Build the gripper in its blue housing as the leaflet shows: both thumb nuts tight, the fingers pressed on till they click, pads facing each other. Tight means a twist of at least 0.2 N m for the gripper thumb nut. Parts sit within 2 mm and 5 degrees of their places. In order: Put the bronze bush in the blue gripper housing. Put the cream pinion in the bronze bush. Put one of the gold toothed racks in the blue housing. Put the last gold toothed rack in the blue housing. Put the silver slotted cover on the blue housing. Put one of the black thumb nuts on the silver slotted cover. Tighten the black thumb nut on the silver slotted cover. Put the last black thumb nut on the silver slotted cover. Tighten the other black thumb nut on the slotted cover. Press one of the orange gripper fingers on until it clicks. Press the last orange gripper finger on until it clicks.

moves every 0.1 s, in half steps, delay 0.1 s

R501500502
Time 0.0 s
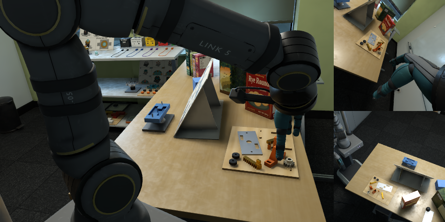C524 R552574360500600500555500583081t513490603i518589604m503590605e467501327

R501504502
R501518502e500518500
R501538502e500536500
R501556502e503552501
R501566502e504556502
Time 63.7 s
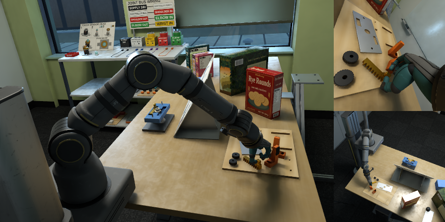C524 R565641434500600500588501548012t514522590i515557591m505536563e481546411

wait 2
Rt500504500i500496500
hold
Ri500495500
Rt501503500i501495500
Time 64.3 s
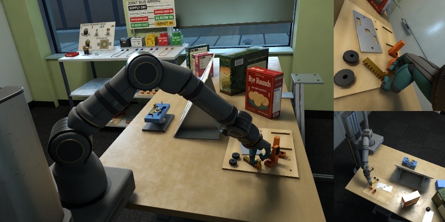C524 R565641434500600500588501548008t514524590i515554591m505536563e482547411

Ri501495500
Ri500495500
Rt500502500i500495500
Rt500503500i501495500
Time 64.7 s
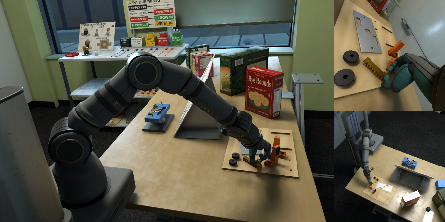C524 R565641434500600500588501548003t515527590i515549591m505536563e481547411

Rt500503500i501495500
Rt500501499i500498499
Rt501506496i501494495m500500498
Rt501512493i502490492m500500497
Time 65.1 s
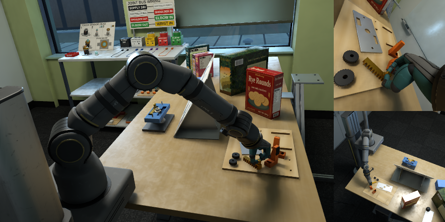C524 R565641434500600500588501548000t515528591i516545592m505536563e481546411

Rt501513493
R500498500t501514493i502488492m500500497
Rm500500497
hold
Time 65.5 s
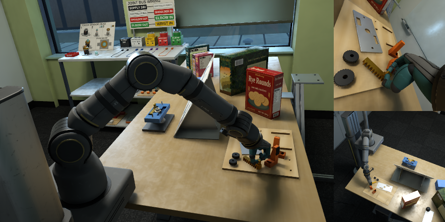C524 R565641434500600500588501548000t515529590i516545591m505536560e482547411

Rm500500497
hold
R500496500
R500486500t502512494i502488493m500500498
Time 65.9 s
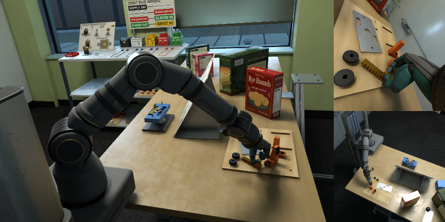C524 R565641434500600500588501548000t515529590i517545592m505537556e481546411

R498468501i501489493m500500498
R496436505t502511494
R487404510502502499500m500501499
R472372522502506499500m500501499
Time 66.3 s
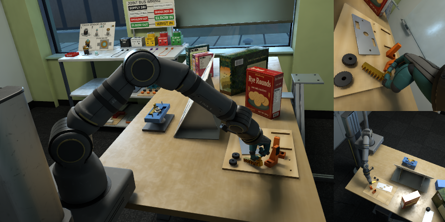C524 R565635434500600500588500548000t515529590i516545592m505537554e480545411

R451354535502510499500
R436346549503514501500
R424346556503518501500
R421346559504518502500
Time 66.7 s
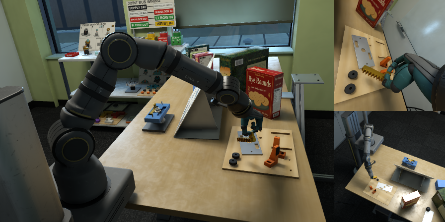C524 R558613439501600501590499544000t515529590i516545592m505538553e467534415

R419348560503518501500
R419348560504518502500
R418350561503520501500
R415356567504522502500
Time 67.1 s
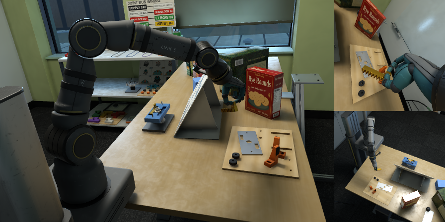C524 R545589449501600503594498535000t515529590i516545592m505538553e450525415

R408368576503524501500
R399394591504526500500
R388422605504530500500
R382456618506532499500
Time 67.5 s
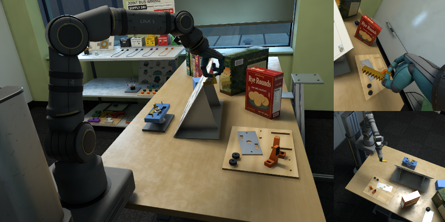C524 R528568463501600506598498521000t515529590i516545592m505538553e438521408

R379486627506534499500
R382518632506534499500
R386544632506532499500
R398572624505530497500
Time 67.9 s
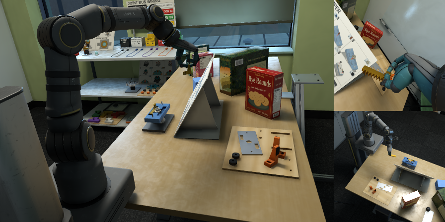C524 R511568481503600508600497504000t515529590i516545592m505538553e436521411

R410594617505528497500e462536599
R420614611506524499500
R429626605506522499500
R432632603506522499500
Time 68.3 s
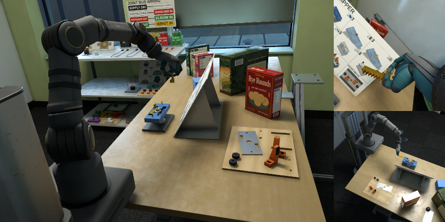C524 R497582500506599510599496489000t515529590i516545592m505538553e431526425

R437632600503522498500
R439630595503520498500
R445624586503518498500
R457612567504514500500
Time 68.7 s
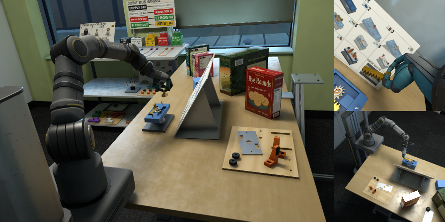C524 R487603516508599511597495477000t515529590i516545592m505538553e426538443

R469596548504510500500t502510495
R484572527
R493550511
hold
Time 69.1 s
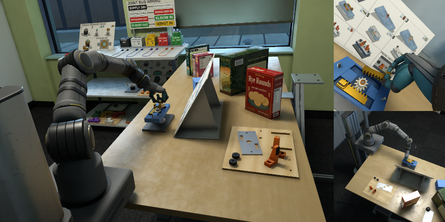C524 R482618524509599512596494472000t515529590i516545592m505538553e424550452

R500512500500500500500
hold
hold
R502498499
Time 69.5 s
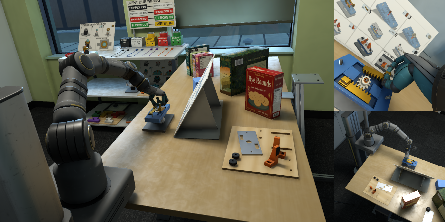C524 R482621524509599512596494472000t515529590i516545592m505538553e424552453

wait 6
R502498496
hold
hold
hold
hold
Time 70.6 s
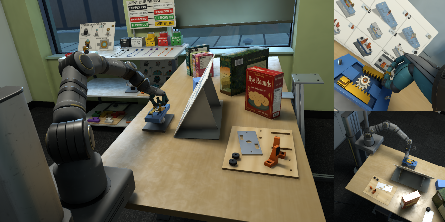C524 R482621523509599512596494472000t515529590i516545592m505538553e424552453

R500500500504502500500
R500502500507502500500
R500504500515504498500
R499506498520506497500
R499508498526508496500
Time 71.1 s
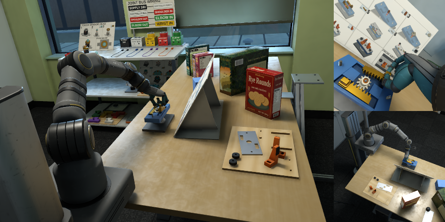C524 R482621524510598516595495470000t515529590i516545592m505538553e423551453

R497508499526508496500
R497510499526508496500
R498510501525506494500
R500508500521506496500
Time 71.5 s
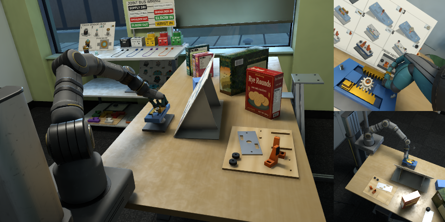C524 R482623524513595529594497465000t515529590i516545592m505538553e420550451

R500504500515504498500
hold
hold
hold
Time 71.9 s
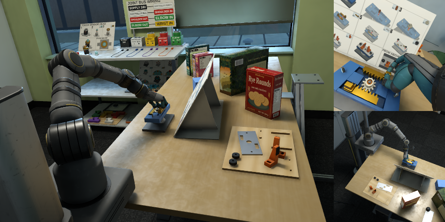C524 R481624524515592537593499463000t515529590i516545592m505538553e418549450

hold
R502500499
R502504499
R502506499t503510495
R502508499
R500510500
R500512500
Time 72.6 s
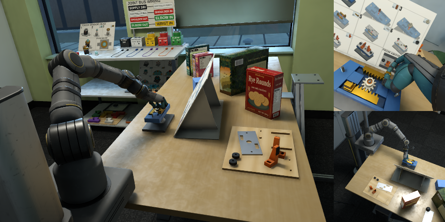C524 R481625524515592537593499463000t515529590i516545592m505538553e418550451

R500512500
R502512499
R502512499
R502512499
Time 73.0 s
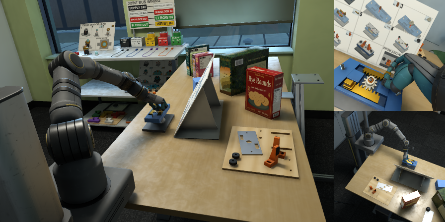C524 R481627524515592537593499463000t516529590i516545592m505538553e417551451

R502510499
hold
hold
hold
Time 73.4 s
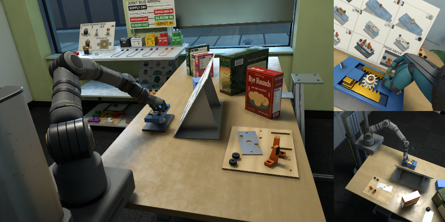C524 R481628524515592537593499463000t516529590i516545592m505538553e417551452

Rt501505498i501494496
R502502499t500501500i500499500
Rt500499500i500501500
Rt500498500i500502500
Rt500498500i500503500
Rt500497500i500503500
Rt499493501i499509500m500499503
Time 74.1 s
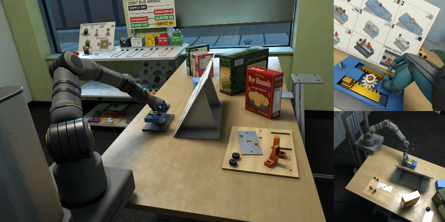C524 R481628524515592537593499463004t516526590i517547592m505538553e417552452

Ri498508500m500499506
Rt499497500m500499506
Rt499502499m500500505
Rm500500504
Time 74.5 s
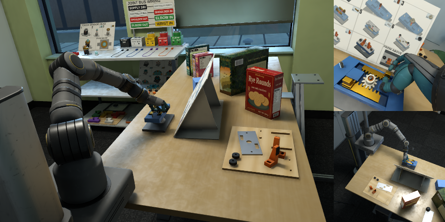C524 R481628524515592537593499463013t515521591i515555592m505536559e417552452

hold
hold
R502484499t499495500i499506499
R502464499t499492501i499507499
R502428499
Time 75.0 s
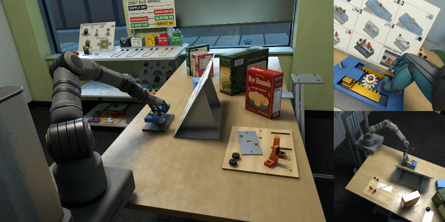C524 R481628524515592537593499463012t514522590i515557592m505536562e417551452

R503394498t500496500
R510360494
R525340484498498501500
R553340465494496501500
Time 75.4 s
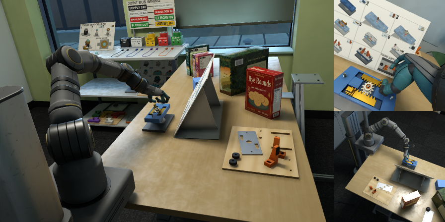C524 R482614524515592537593499463022t514515591i514563591m505536562e418545447

R585352443489494505500
R607368426486492504500
R620380416484492505500
R628392411484490505500
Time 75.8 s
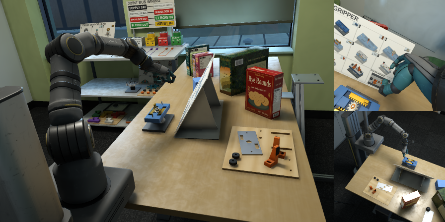C524 R492590517513593533594499466022t514515591i514563591m505536562e425535439

R635406407483490506500
R642426402483490506500
R648448396483490506500
R651474394482488504500
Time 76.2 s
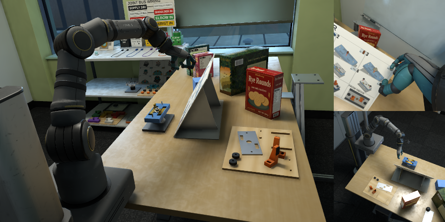C524 R512575502508596525596499471022t514515591i514563591m505536562e435531433

R653496393480488505500
R651524394480488505500
R647548399482488504500
R642572402483488503500
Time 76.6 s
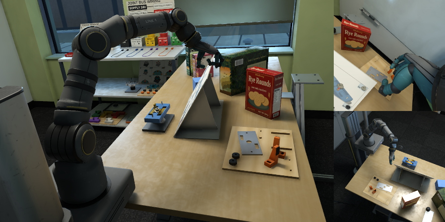C524 R536572485504599515597500477022t514515591i514563591m505536562e447533433

R633590408482490502500
R625600413484490501500
R611604421487492501500
R587600439489494502500
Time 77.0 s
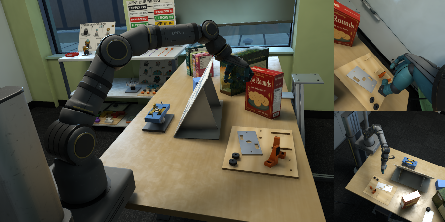C524 R558585470501600505599500483022t514515591i514563591m505536562e461540433

R561594458493496500500
R533576477
R515554490
R505532497
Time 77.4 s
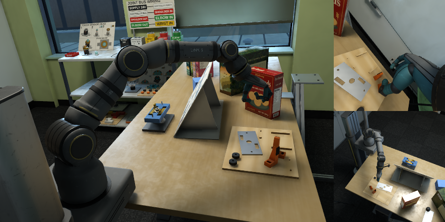C524 R569600461500600500599500486022t514515591i514563591m505536562e470547433

R500516500500500500500
R498506501
hold
hold
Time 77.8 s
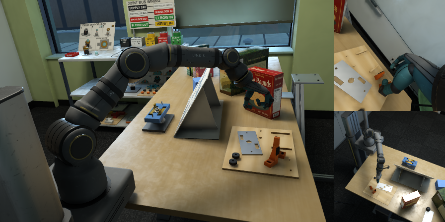C524 R570604461500600500599500486022t514515591i514563591m505536562e471548433

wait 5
B504500500
B516499500
R499500503 B528498500
B532498500
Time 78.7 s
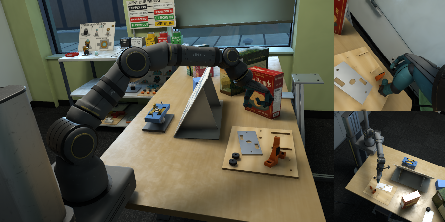C524 R571603464500600500599500486022t514515591i514563591m505536562e472548435

B524498500
hold
hold
hold
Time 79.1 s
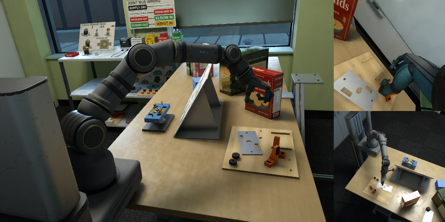C524 R574604473500600500599500486022t514515591i514563591m505536562e475548444

hold
hold
R500512500
R500528500
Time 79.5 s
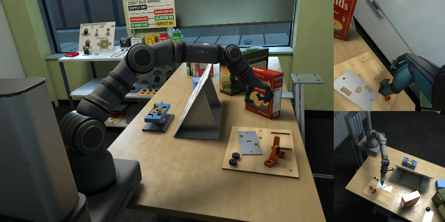C524 R574604472500600500599500486022t514515591i514563591m505536562e475548444

R498560501
R498588501
R496616500
R496630500
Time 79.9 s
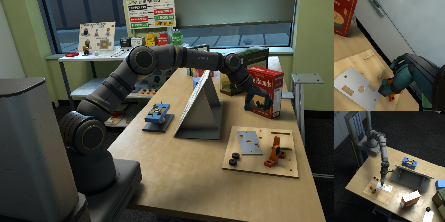C524 R574613472500600500599500486022t514515591i514563591m505536562e475550445

R496622500
R496606500
R497576499
R498552501
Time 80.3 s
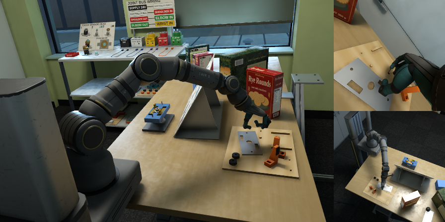C524 R573634472500600500599500486022t514515591i514563591m505536562e478558449

R500528500
hold
hold
hold
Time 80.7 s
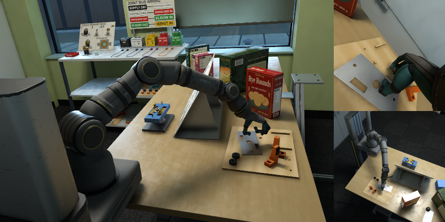C524 R573637472500600500599500486022t514515591i514563591m505536562e478560450

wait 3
R499506503
R500514504
R500526504
R500534504
R499534503
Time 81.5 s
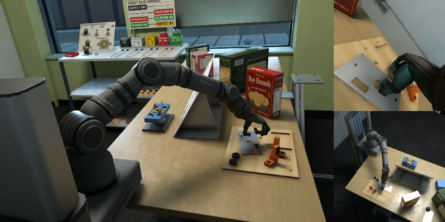C524 R573639473500600500599500486022t514515591i514563591m505536562e478561450

R499526503
R498516501
R500508500
hold
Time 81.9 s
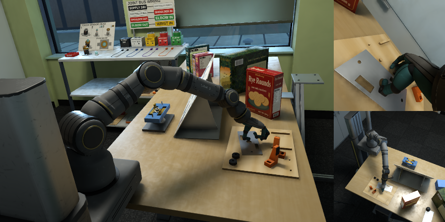C524 R573644473500600500599500486022t514515591i514563591m505536562e479564451

hold
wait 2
R500502500
R500506500
R500510500
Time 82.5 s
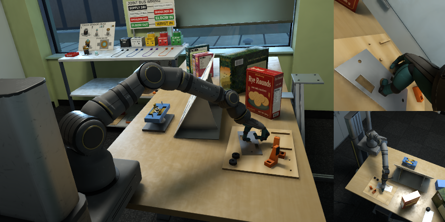C524 R573645473500600500599500486022t514515591i514563591m505536562e479564451

R500510500
R500510500
R500510500
hold
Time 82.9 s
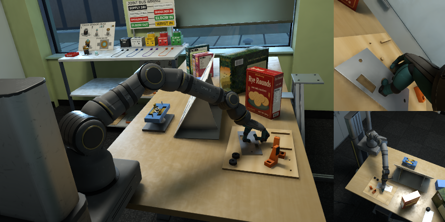C524 R573646473500600500599500486022t514515590i514563591m505536562e480565451

R500500500
Rt500501500
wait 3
Rt500500501
Rt500505500i500495500
hold
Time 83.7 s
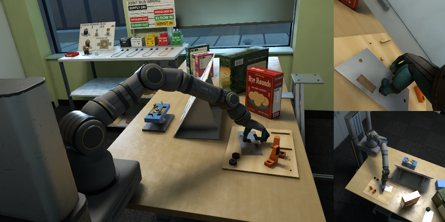C524 R573646473500600500599500486021t514516590i514563591m505536562e480565451

hold
Rt501502500i501495500
R498498501t501502500
Ri501495500
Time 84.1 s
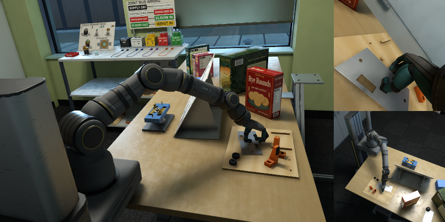C524 R573646473500600500599500486013t514521590i514556591m505536562e480565451

Rt500499500i500498500
R500502500t499502499i500497498m500500499
Rt500503499i501496498m500500498
R500504500t500504499
Rt500504499i501495499m500500498
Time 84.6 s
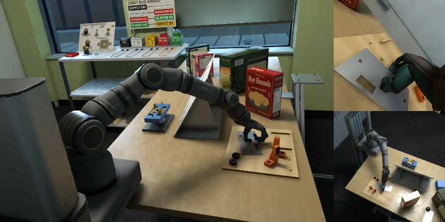C524 R573646473500600500599500486012t514521590i515555591m505536560e480565451

Ri500494498m500500498
Rt500505498
R500502500t500506498i501493497m500500498
hold
Rt501507498i502491497m500501498
hold
Rt501508497i502490496
hold
Rt500510496i501489495m500500499
hold
R500500500t500511495i501488494m500500498
R500498500t501512495m500500498
R500494500
